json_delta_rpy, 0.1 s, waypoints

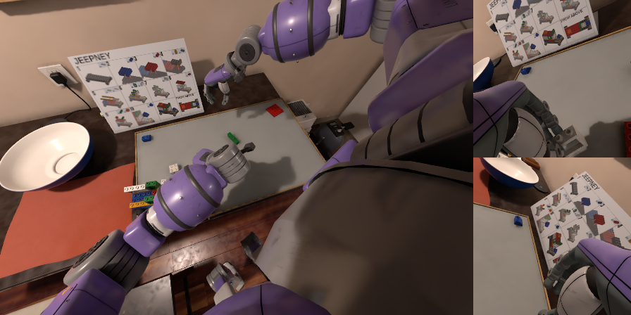R 516 -298 177, 0 0 -100, 87 50 0, 28, tips 15 25 124, 24 68 125, 6 68 125, -10 40 66. L 353 -131 80, 0 0 -100, -98 -19 0, 11, tips 15 -34 124, 24 -60 126, 6 -60 125, -10 -40 59. Base. Head -41 61. Camera 119 -43 586, 37 -32 -87, -66 -75 0

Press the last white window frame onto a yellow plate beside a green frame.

{"right": {"position": {"x": -1.0, "y": 0.7, "z": -1.2}, "rotation": {"roll": -0.1, "pitch": 0.2, "yaw": -0.9}, "grip": 0.30, "thumb": {"thumb_x": 0.2, "thumb_y": -0.3, "thumb_z": 0.0}, "index": {"index_x": 1.0, "index_y": -1.4, "index_z": 0.0}, "middle": {"middle_x": 1.5, "middle_y": -0.7, "middle_z": 0.0}, "ring": {"ring_x": 0.0, "ring_y": -0.2, "ring_z": -0.1}}, "left": {"position": {"x": -0.6, "y": -0.4, "z": 4.9}, "rotation": {"roll": 0.1, "pitch": 0.2, "yaw": -0.2}, "grip": 0.00, "thumb": {"thumb_x": 2.1, "thumb_y": -17.3, "thumb_z": -6.5}, "index": {"index_x": -1.0, "index_y": 10.0, "index_z": -3.0}, "middle": {"middle_x": 0.2, "middle_y": 7.6, "middle_z": -3.1}, "ring": {"ring_x": 0.0, "ring_y": -1.8, "ring_z": -3.6}}, "base": {"forward": 0.5, "left": -0.4, "turn_left": 0.0}, "head": {"pan": 0.2, "tilt": -0.2}}
